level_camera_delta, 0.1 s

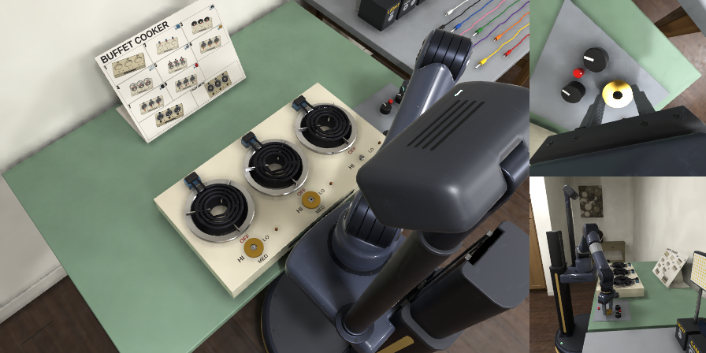R 483 1088 878, 0 100 -1, 100 0 10, 50. Base. Camera 1118, 0 87 50, 100 0 0

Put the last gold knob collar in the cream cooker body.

R483472481500500500490 B500500500
